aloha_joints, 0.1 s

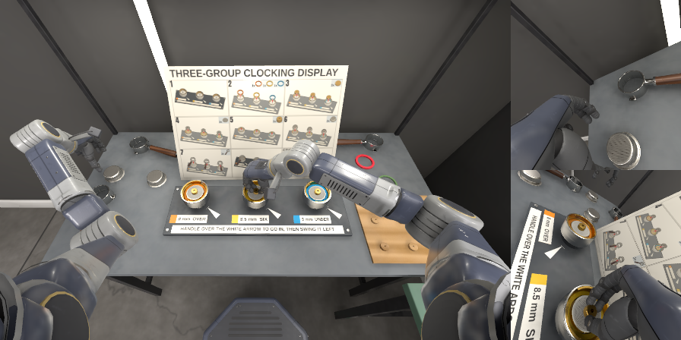R joints 34 55 -89 91 58 -55 -5, 473 -1 68, 0 0 -100, 50 87 0, 10, tips 14 32 124, 24 58 125, 6 57 125, -10 43 56, -22 42 51. L joints 31 47 14 58 5 -70 -24, 583 535 91, 0 0 -100, -94 -34 0, 75, tips 15 -2 124, 24 -92 125, 6 -92 125, -10 -40 66, -21 -40 59. Torso joints 664. Base. Head 0 53. Camera 108 2 659, 60 0 -80, 0 -100 0
[0.541, 0.826, 0.240, 1.005, 0.079, -1.216, -0.418, 0.78, 0.015, -0.002, 0.124, 0.024, -0.092, 0.125, 0.006, -0.092, 0.125, -0.010, -0.040, 0.066, -0.021, -0.040, 0.059, 0.594, 0.968, -1.545, 1.592, 1.016, -0.962, -0.081, 0.11, 0.014, 0.032, 0.124, 0.024, 0.058, 0.125, 0.006, 0.057, 0.125, -0.010, 0.043, 0.056, -0.022, 0.042, 0.051, 0.664, 0.000, 0.000, 0.000, 0.000, 0.925]

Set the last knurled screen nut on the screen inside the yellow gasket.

[0.541, 0.826, 0.239, 1.005, 0.079, -1.216, -0.417, 0.78, 0.015, -0.002, 0.124, 0.024, -0.092, 0.125, 0.006, -0.092, 0.125, -0.010, -0.040, 0.066, -0.021, -0.040, 0.060, 0.593, 0.963, -1.545, 1.596, 0.996, -0.965, -0.056, 0.00, 0.015, 0.048, 0.119, 0.022, 0.049, 0.122, 0.006, 0.049, 0.121, -0.011, 0.043, 0.056, -0.021, 0.041, 0.052, 0.664, 0.000, 0.000, 0.000, 0.000, 0.925]
